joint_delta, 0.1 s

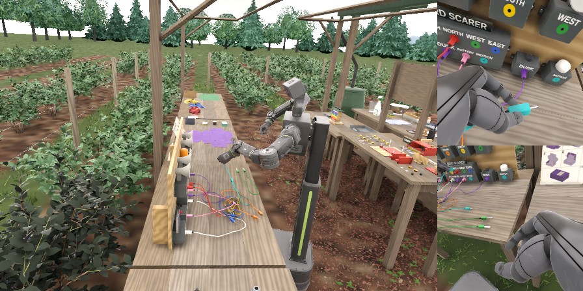R joints 31 118 -68 115 -13 54 136, 271 -373 1022, -37 66 -66, 93 33 -18, 11, tips 12 22 105, 13 56 105, 5 37 62, -8 33 56, -17 33 50. L joints 60 76 -77 131 37 -49 137, 487 209 1001, 33 -73 -60, -72 -61 33, 1, tips 13 -29 104, 15 -49 105, 6 -37 53, -9 -35 47, -18 -35 42. Torso joints 760. Base. Camera 77 1874 1739, 24 -91 -35, -96 -27 5

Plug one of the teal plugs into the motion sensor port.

R500500500500500500500501t500499500i500500500m500500500r500500500l499500500 L581581567502778533384499t504481493i502517492m500500500r500499499l500500500 B500500500
